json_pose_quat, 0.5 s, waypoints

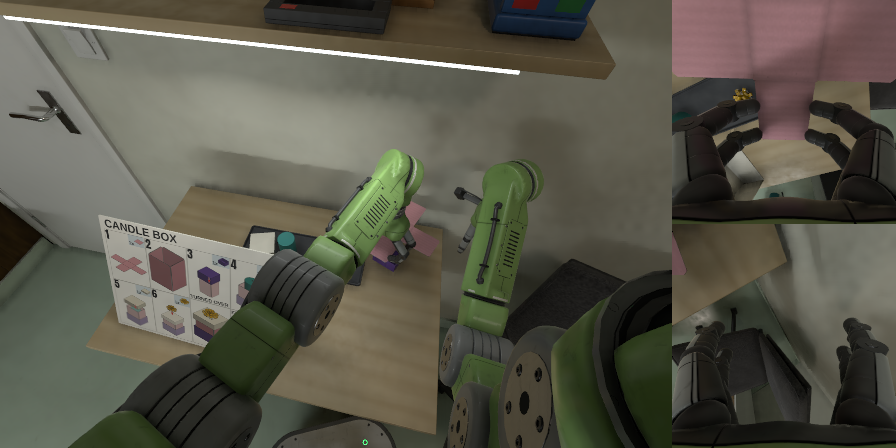R 489 -472 167, 24 -27 -93, 62 -70 36, 126, tips 18 -74 146, 18 75 147, -18 74 147, -18 -74 147. L 503 -221 139, 0 0 -100, -75 -66 0, 49, tips 18 33 134, 18 -32 135, -18 -32 134, -18 32 134. Base. Camera 106 -19 821, 58 -12 -80, -21 -98 0
{"right": {"position": [0.489, -0.472, 0.167], "rotation": [0.170, 0.919, 0.350, 0.065], "gripper": 0.126, "thumb": [0.018, -0.074, 0.146], "index": [0.018, 0.075, 0.147], "middle": [-0.018, 0.074, 0.147], "ring": [-0.018, -0.074, 0.147]}, "left": {"position": [0.503, -0.221, 0.139], "rotation": [0.000, 0.912, -0.411, -0.001], "gripper": 0.049, "thumb": [0.018, 0.033, 0.134], "index": [0.018, -0.032, 0.135], "middle": [-0.018, -0.032, 0.134], "ring": [-0.018, 0.032, 0.134]}, "base": [0.000, 0.000, 0.000]}

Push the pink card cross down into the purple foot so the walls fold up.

{"right": {"position": [0.489, -0.471, 0.116], "thumb": [0.018, -0.074, 0.147], "index": [0.018, 0.074, 0.147]}, "left": {"position": [0.503, -0.221, 0.088], "gripper": 0.035, "thumb": [0.018, 0.027, 0.132], "index": [0.018, -0.023, 0.132], "middle": [-0.018, -0.024, 0.132], "ring": [-0.018, 0.025, 0.133]}}
